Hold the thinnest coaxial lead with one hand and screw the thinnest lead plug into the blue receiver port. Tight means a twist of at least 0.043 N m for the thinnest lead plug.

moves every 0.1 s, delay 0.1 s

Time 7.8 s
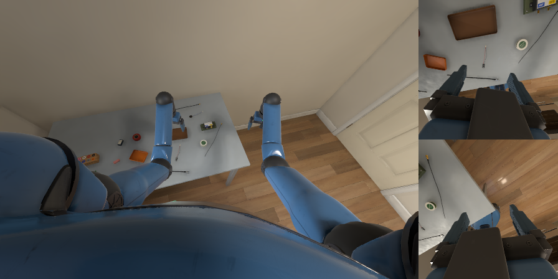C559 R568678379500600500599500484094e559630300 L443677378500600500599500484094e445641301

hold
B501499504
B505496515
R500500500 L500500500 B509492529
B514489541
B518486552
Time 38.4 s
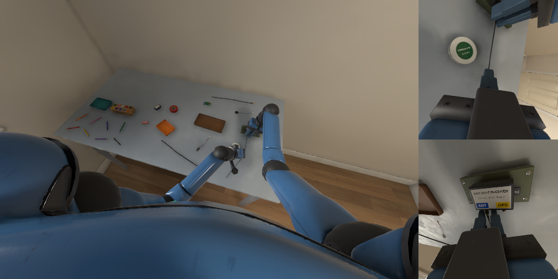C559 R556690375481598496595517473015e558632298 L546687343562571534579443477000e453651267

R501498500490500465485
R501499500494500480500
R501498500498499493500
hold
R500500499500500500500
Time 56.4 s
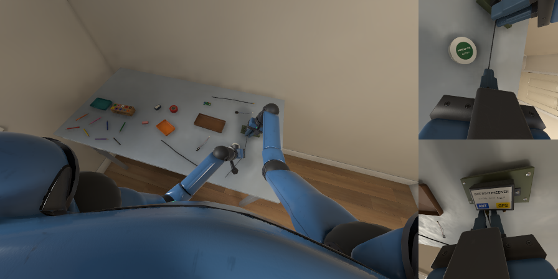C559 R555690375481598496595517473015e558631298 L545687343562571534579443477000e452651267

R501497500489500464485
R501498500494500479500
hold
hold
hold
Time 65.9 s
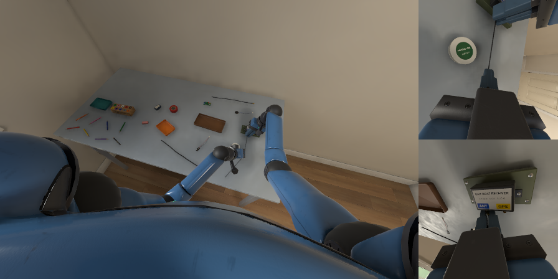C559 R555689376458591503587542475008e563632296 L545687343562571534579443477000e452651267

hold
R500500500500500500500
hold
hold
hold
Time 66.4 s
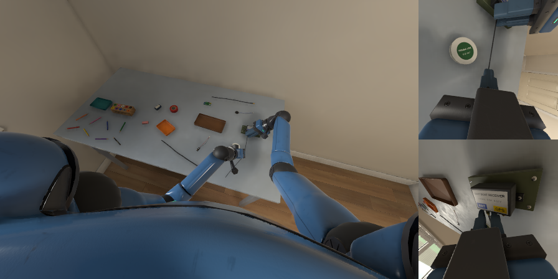C559 R555689376443582507579557477015e567632295 L546687343562571534579443477000e453651266

R500499499
hold
hold
hold
hold
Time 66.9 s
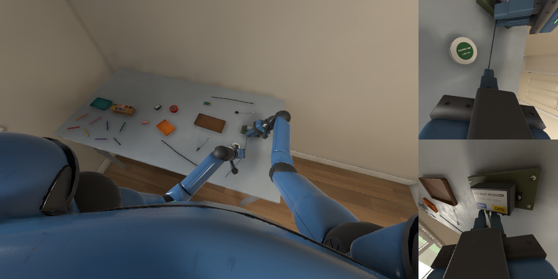C559 R555689376444582507579556477015e567633295 L546687343562571534579443477000e453651266

hold
hold
hold
hold
hold
R500500500495500484500
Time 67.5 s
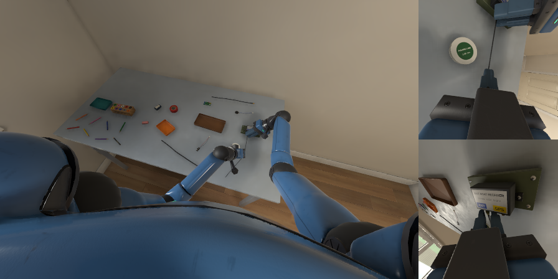C559 R555689376444582507579556477015e567633295 L546687343562571534579443477000e453651266

R500501500490500468500
R500501500487500457500
R501500499486500451500
R500498499487500455500
R500497500490500465485
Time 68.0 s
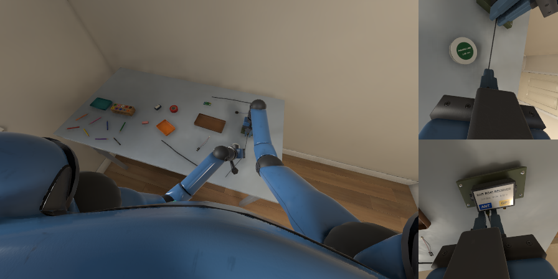C559 R556690375508599488595489472015e554629301 L546687343562571534579443477000e453651266

R501498500494500480500
R501499499498500493500
R501499499
hold
hold
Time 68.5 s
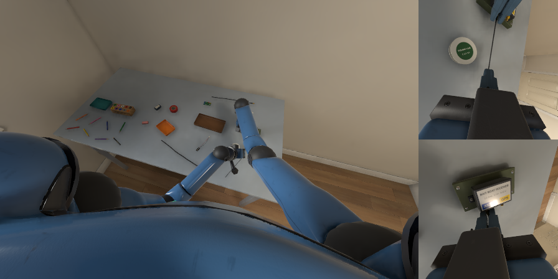C559 R556689375533593481589463474008e545622308 L546687343562571534579443477000e452651266

R499499500501500502500
R499500500505500515500
R499500500509500531500
R498501500513500543500
R498500500514500547500
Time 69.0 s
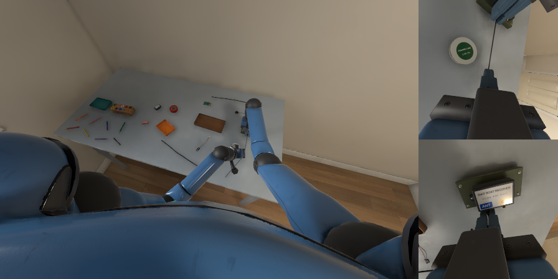C559 R556689376501600490596497472008e551628303 L546687343562571534579443477000e453651266

R498500500513500543500
R499499500510500533510
R499499500506500518508
hold
hold
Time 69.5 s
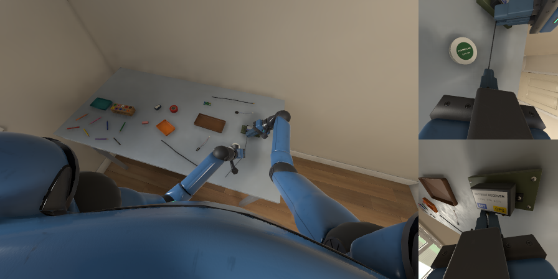C559 R555689376443582507579557478011e567632295 L546687343562571534579443477000e453651266

R500500499499500497500
R501501499495500484500
R501501500491500469500
R500500500487500458500
R501499500485501452500
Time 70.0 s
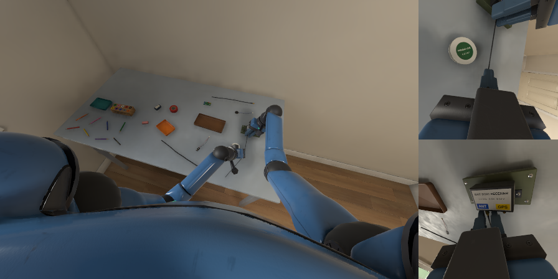C559 R555690376472596499593527474016e561632296 L545687343562571534579443477000e452651266

R501498500487500455500
R501498499490500464484
R501498499494500479500
hold
hold
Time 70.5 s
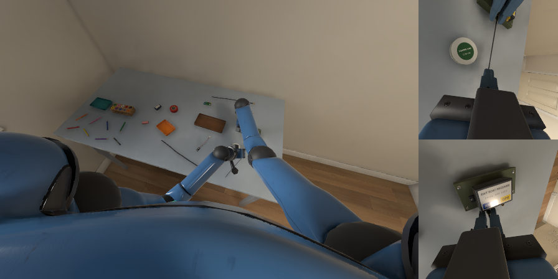C559 R557689375533592481589463474008e546623307 L546687343562571534579443477000e453651266

hold
hold
R499500500501500502500
R499500500505500515500
R499501500509500531500
